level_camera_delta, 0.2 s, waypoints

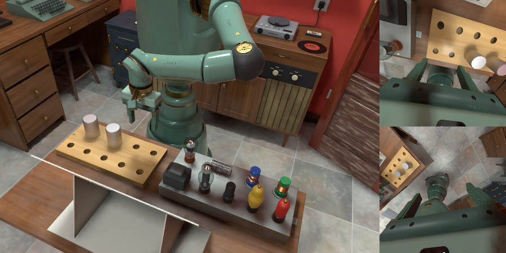R -433 304 1073, 0 100 0, -65 0 76, 110. L -114 631 734, 0 100 0, -92 0 38, 72. Base. Camera 768, 4 66 75, 100 -6 0

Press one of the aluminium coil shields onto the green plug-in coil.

R500500500500500500500 L450510518500500501500 B500500500
